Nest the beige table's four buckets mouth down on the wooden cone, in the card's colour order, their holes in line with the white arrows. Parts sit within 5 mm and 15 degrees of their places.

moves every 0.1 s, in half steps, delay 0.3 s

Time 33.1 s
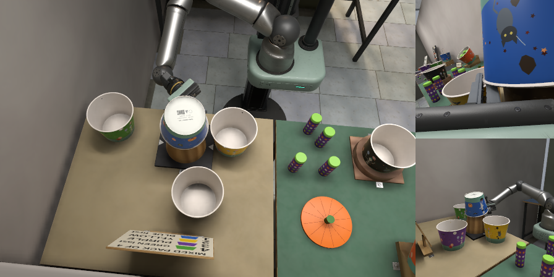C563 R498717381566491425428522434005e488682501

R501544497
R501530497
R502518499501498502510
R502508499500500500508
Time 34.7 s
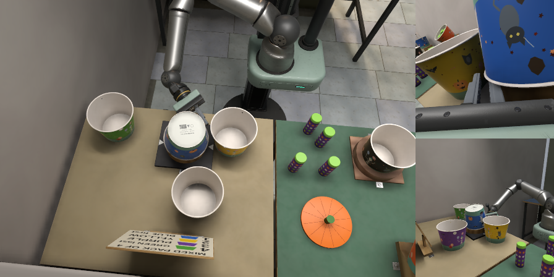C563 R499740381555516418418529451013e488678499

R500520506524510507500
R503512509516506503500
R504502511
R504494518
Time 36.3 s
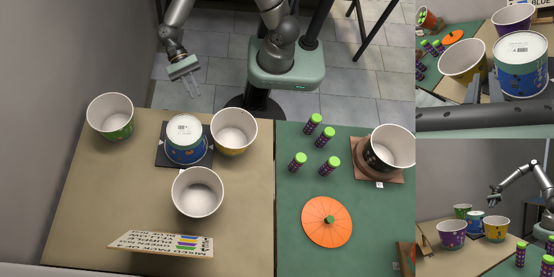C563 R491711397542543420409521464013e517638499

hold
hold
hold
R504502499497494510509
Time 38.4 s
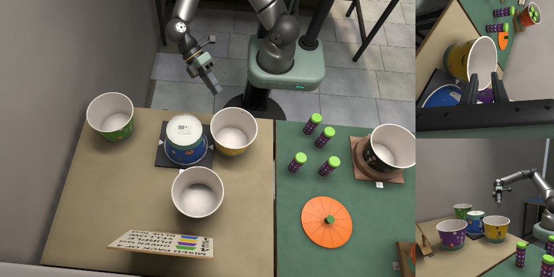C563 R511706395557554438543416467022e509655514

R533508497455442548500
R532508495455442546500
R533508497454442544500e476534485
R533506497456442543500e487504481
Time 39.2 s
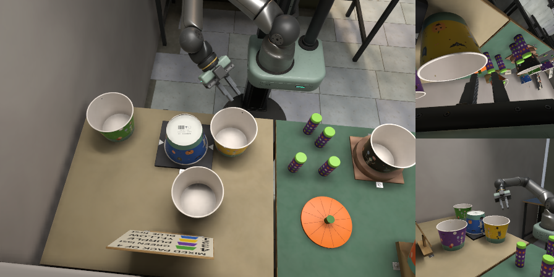C563 R525710394563562452570481569022e496673512

R506502498492490507500
hold
hold
hold
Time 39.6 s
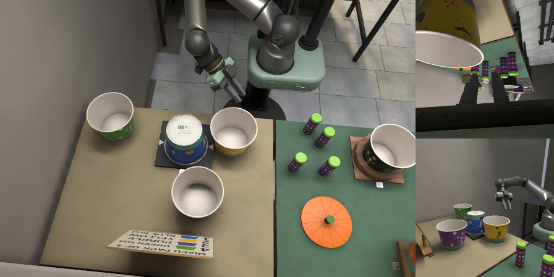C563 R530711393564564457548511587022e495673509

R505506496497498492500e496508499
R512514492493498486500e490522497
R517524488488498477500e485538499
R522530486485496469500e479548495
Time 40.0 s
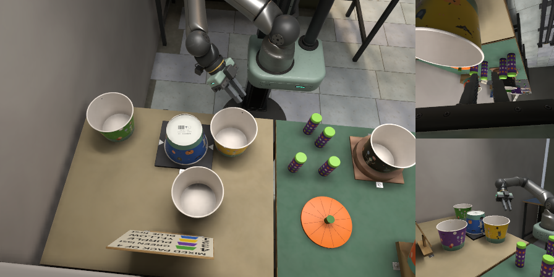C563 R530711393564564457547512587022e495673509

R520536484482496468500e478558491
R516536484484496472496e478560487
R509530490489498481500e485548488
R506522494493498487496e491528493
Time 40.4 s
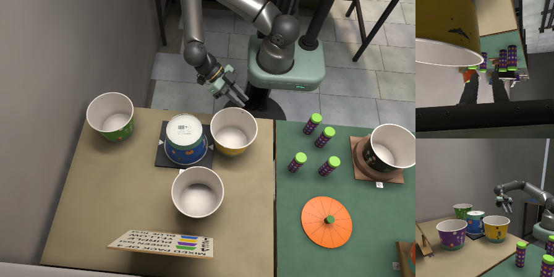C563 R534716390574548454547512588022e491681508

Re496512495
R499502498500500500496
hold
R500500500500500500497
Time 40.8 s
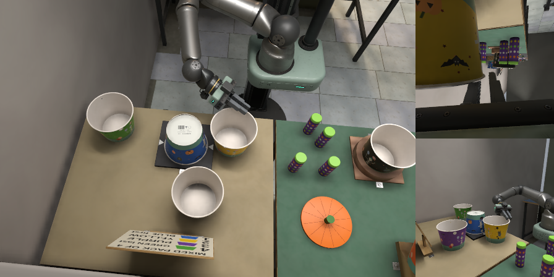C563 R536722388582531452547512588014e488691506

hold
R500500500500500500497
R500498500
R498490501e503486501
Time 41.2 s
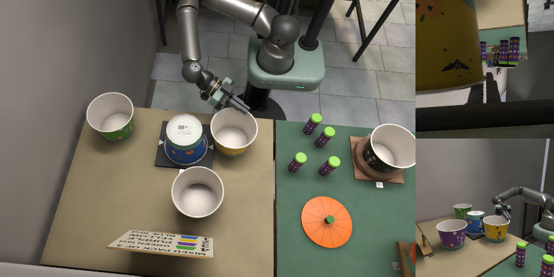C563 R536723388582531452547512588005e488692505

R498476501500500500505e506468500
R500452500502502499500e515442499
R499430498e523420500
R497408497501504497500e527426503
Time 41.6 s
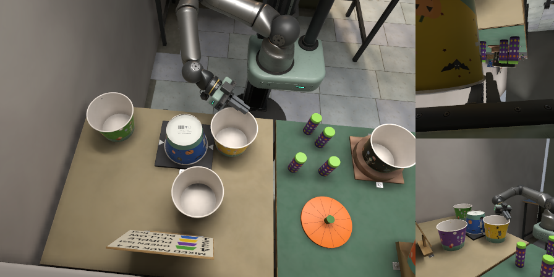C563 R536722388582531452547512588004e488690506

R494396494504506494500e525440506
R489394487511512488500e526444501
R483400476517518481500
R473414465529528473500
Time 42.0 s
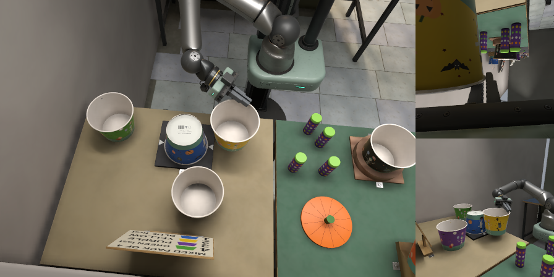C563 R536707387581531451549510587005e492675506

R461428456538536463500e522452486
R448440450542538456500
R438452450543540449500
R431466450543540447500
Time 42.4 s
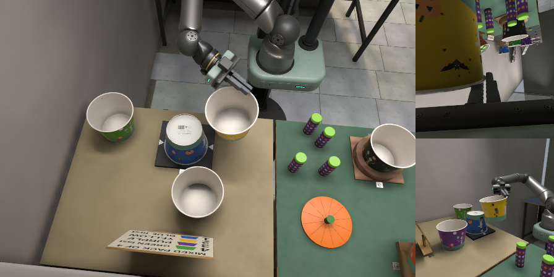C563 R532685383578528444561491579005e499662505

R424478455540540445500
R418488459538540444500
R415494464535538443500
R413500471532536440500
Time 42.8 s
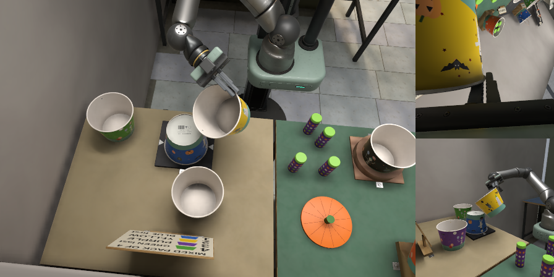C563 R519674372568522430567444548005e503652499

R414506478529536439500
R414508486529534437500
R417508493526532436500
R421512498522532435500e502496495
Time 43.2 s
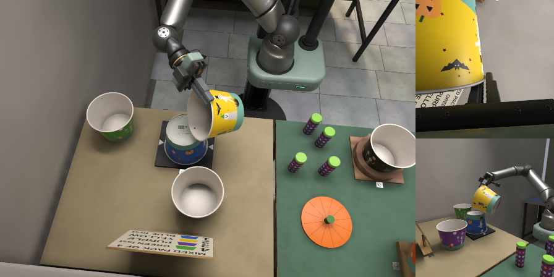C563 R500672364554515417542410511005e504648494

R425518503517532435500
R435528508515530433500
R441536513512528432500
R450542514509528431500
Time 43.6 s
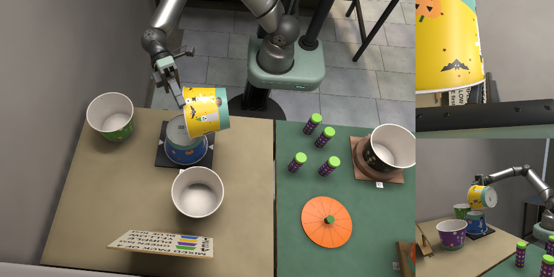C563 R481675362538510408493401487005e504648492

R457546515508528432500e492520520
R467548516504526433500e489524523
R474552516499524432500e485536529
R480556516494524434500e478554533
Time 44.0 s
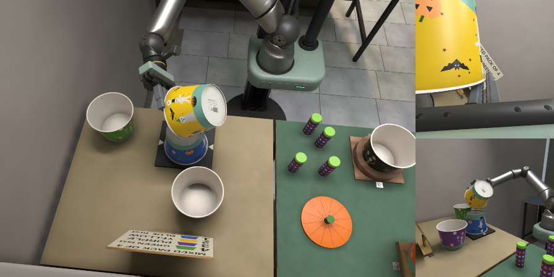C563 R468682364520503402441421485005e501652495

R487560511492522441500e476564534
R490564508493518456500e476560523
R491566505494516470500e475558513
R492554503495512485500
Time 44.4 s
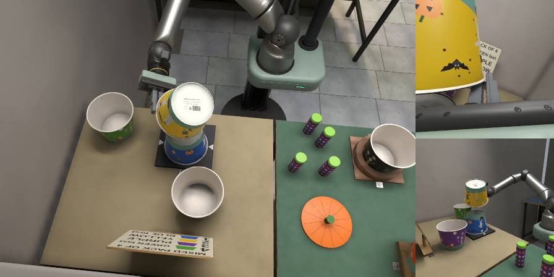C563 R462694367501497400408462500005e498660501

R494536502
R498518501500502500500
hold
hold
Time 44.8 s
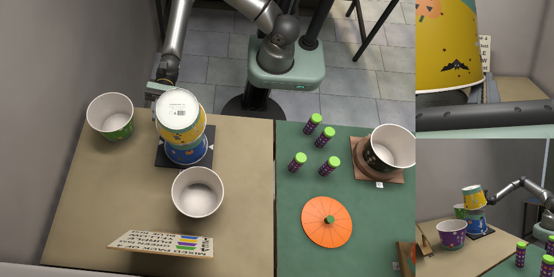C563 R459707369487493401402486514005e493673505

R500500500
R500502500
R500510500
R500522500
